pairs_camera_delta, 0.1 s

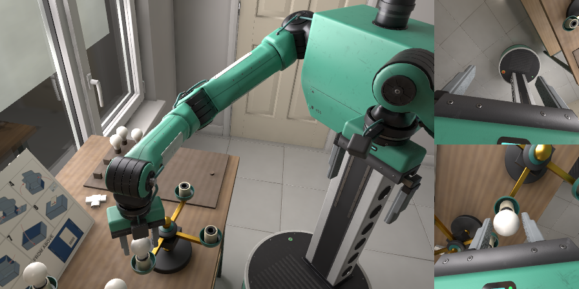R -172 227 756, -5 80 60, 93 -19 32, 54. L 244 81 569, -4 80 60, -54 -52 66, 110. Base. Camera 840, 4 -80 -60

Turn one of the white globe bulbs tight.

R: position x=+0 y=-1 z=+0 rotation rx=+0.9 ry=-21.0 rz=-16.2 | L: position x=+0 y=+0 z=+0 rotation rx=+0.0 ry=+0.0 rz=-0.1 | base forward=+0 left=+0 turn_left=+0.0
